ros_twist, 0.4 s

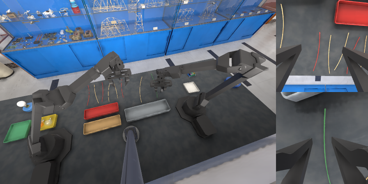R 247 -279 51, 1 -1 -100, 23 97 -1, 31. L 289 -1 175, -2 5 -100, -1 100 5, 66. Camera -93 -18 655, 52 -14 -84, -26 -96 0

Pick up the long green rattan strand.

right_twist: {linear: {x: 0.000, y: 0.001, z: -0.007}, angular: {x: 0.00, y: 0.00, z: -0.01}}
right_gripper: {position: 0.025}
left_twist: {linear: {x: 0.000, y: 0.000, z: 0.000}, angular: {x: 0.00, y: 0.00, z: 0.00}}
left_gripper: {position: 0.066}
